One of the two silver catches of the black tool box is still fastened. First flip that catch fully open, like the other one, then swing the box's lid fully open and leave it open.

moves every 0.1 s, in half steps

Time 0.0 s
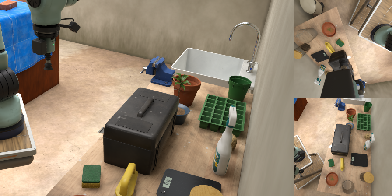C527 R440594469501600500411501546040e372537534

R497498501
R506500509499492497500
R521504519498480496500
R535508534494468494500
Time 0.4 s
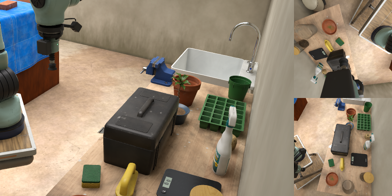C527 R443595471503600500408503540040e372537534

R547512549494456491500
R554516563493446488500
R557518572491440489500
R556520581488438489500
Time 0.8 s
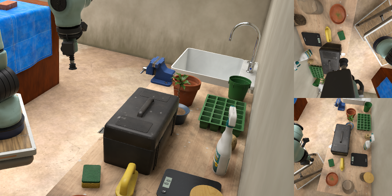C527 R454599484511599497401511501040e370537535

R553522586486438488500
R547524587486438488500
R545526591485438490500
R540528595482440490500
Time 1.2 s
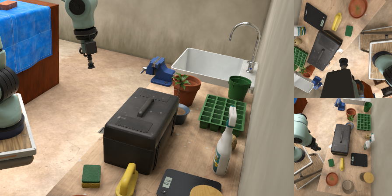C527 R466604504521598493413515454040e368538536

R536528597481440489500
R535528598478440490500
R532532599477442492500
R529534599475442490500
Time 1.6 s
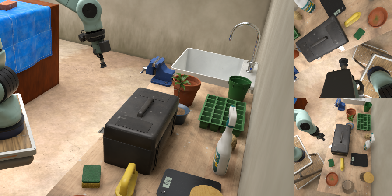C527 R475612528533594488448507415040e368538536

R528534598473442489500
R525536599472444491500
R523538598470446491500
R520540596466446489500
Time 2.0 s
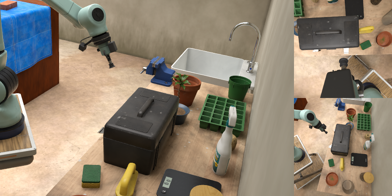C527 R481621550545588484488488401040e374537536

R518542594465448491500
R515544592462450491500
R515546588461450490500
R513546584459452489500
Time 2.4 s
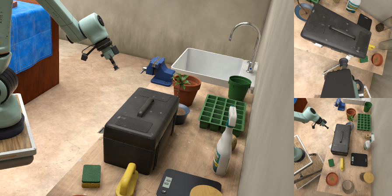C527 R484630568556580479520463409040e388538537

R513548581457454488500
R512550576456456487500
R509552569451458486500e614534524
R509554562449462487500
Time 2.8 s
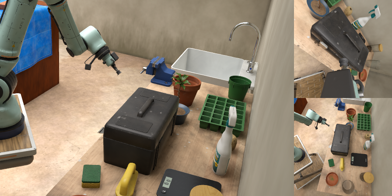C527 R487643587572564474542429444040e411543541

R509556554449466487500
R509558544448468484500
R507560536445472482500
R505558525446478483500
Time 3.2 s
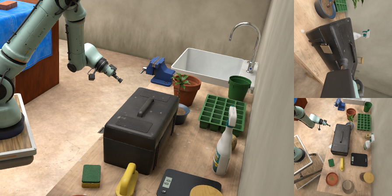C527 R489657596585543469541410487040e433556554

R504554515452482485500
R504542505461488486500
R501530498472492488500
R499516497485496494500
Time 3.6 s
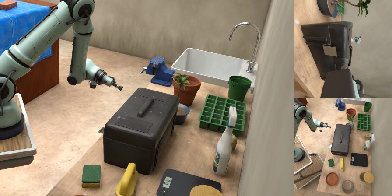C527 R490666597591527468533407515040e443568566

R498504499494498498500
R498498499498500499500
hold
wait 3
R497496498
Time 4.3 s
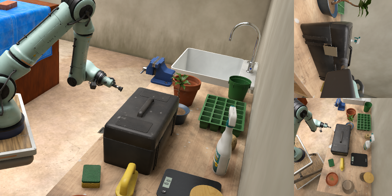C527 R490666597591526468532407516040e444569567

hold
R497496498
hold
hold
R525508488
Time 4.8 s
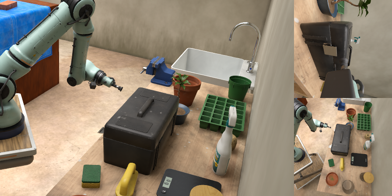C527 R491666597591526468532407516040e444569567

R551516479
R551512479
R534506485
R520508492
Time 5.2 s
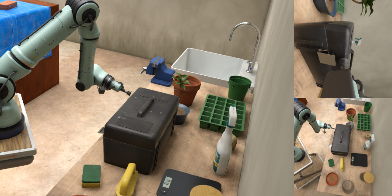C527 R501669593591526468532407516040e448572564

R507514497
R498516499
R496514499
R489508502
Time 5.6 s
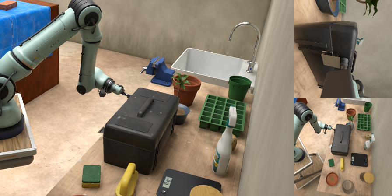C527 R501672593591526467532407516040e450575565

R482504505
R476504508
R472508510
R472514510e507514512
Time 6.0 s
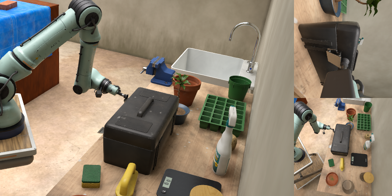C527 R497674595591526468532407516040e450576567

R476518508
R479524505
R485528504
R492528502
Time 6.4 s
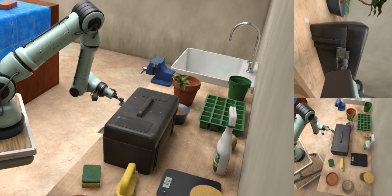C527 R493680596591526468532407516040e452581571

R496526499
R498522499
R498516499
hold
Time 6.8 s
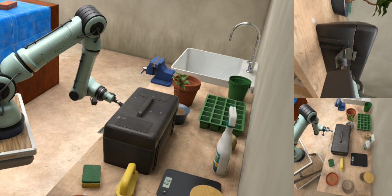C527 R493685596591526468532407516040e455585573

R496498499
R488486497499500494500
R481474492498500489500
R481464482496500488500
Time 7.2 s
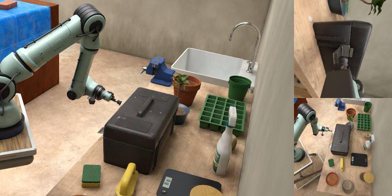C527 R490681595592521468527405517040e453584574

R487460469495500487500
R496462452493500481500
R505468438493500478500
R511480440492500480500e503502495
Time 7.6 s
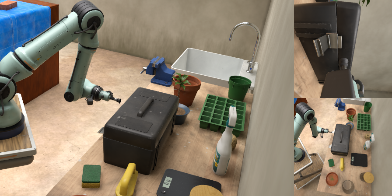C527 R490674584594506467514404522040e452581572

R514490454494500484500e500506510
R508496474497500491500e497506512
hold
hold
hold
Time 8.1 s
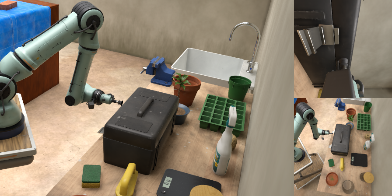C527 R492674579594500467508403525040e452581573

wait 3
R497498501
hold
hold
R498498499
R501498498500500500460
R509498494
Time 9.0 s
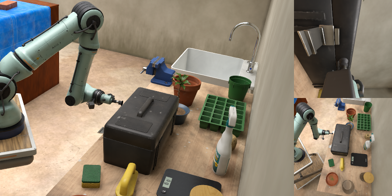C527 R493674579594500467509403525040e452581573

R517498492
R520498492
R516498494
R511496495
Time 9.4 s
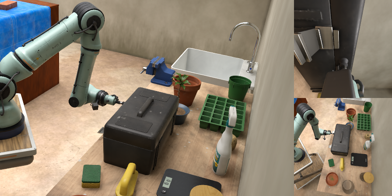C527 R497674578594500467509403524000e453581571

hold
R499498497
hold
R498496499502500501500
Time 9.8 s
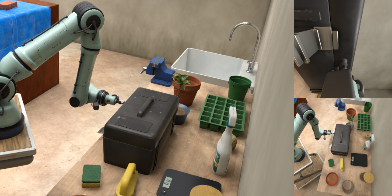C527 R497674578594501467509403524000e453581571

R498492499501500503500
R499482497503500507500
R502470497504500512500
R506458494507502519500
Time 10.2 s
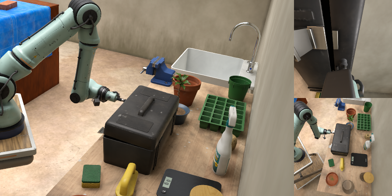C527 R498670577594509468517404522000e450575567

R509448494510502524500
R514440493511500529500
R518436491512500532500
R522434489512500532500
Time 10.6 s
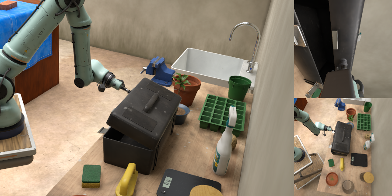C527 R502657576589534469539409514000e436558554

R526436486511500534500
R532438485513500535500
R534442485513502535500
R537446484513502535500
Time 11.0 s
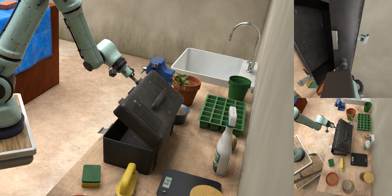C527 R509645573576559473563422506000e421548545

R543448483514500533500
R547450481512500532500
R550454480512500532500
R550458480512502532500
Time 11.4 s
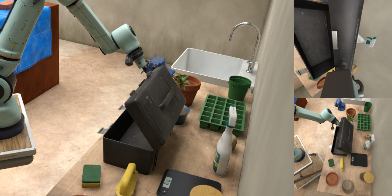C527 R519636570561577479578438501000e418546542

R552462480512500532500
R555466479513498531500e556524468
R555472479515498527500
R558476479516498523500
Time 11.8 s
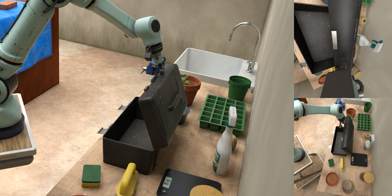C527 R533629565539592489592461495000e429551536

R561480478514498522500
R563484478514498519500
R563490478515498517500
R562494477514498519500
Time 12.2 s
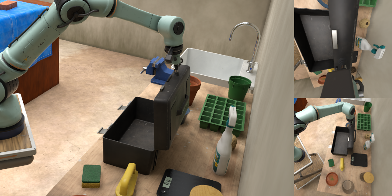C527 R545627561525597499597475493000e445562530

R559500477514500519500
R552504480512500518500
R546506483509500518500
R538506487508502517500
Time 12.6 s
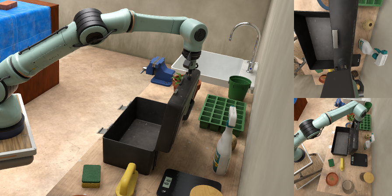C527 R558629556507599508600494492000e461578530

R531506490507502514500
R522504493505500511500
R513504495503500507530
R507502497502502501500
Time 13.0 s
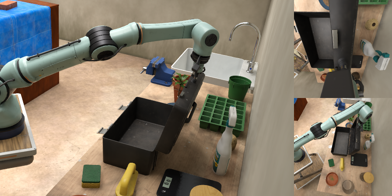C527 R563630554498599511600503492000e470594536

hold
hold
hold
hold
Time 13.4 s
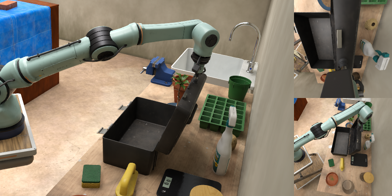C527 R563630554499599511600502491040e470594536

hold
hold
R496498502
R495498504
hold
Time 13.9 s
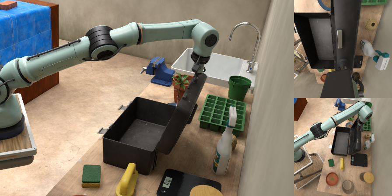C527 R563630555499599511600502491040e470593536

hold
hold
R497494501
R497488501499500497500
R497482501500500490500
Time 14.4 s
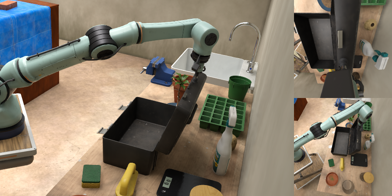C527 R563629555501599511600500491040e470593536

R492474497500502483500
R483464493500504476500
R471458493499504470500
R457456492498504467500
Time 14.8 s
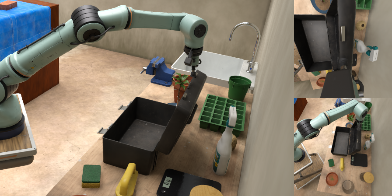C527 R559622553520597510598481489040e459576528

R444458494500504468500
R430458493499502470500
R421462492499502470500
R414466492499504470500e382422500
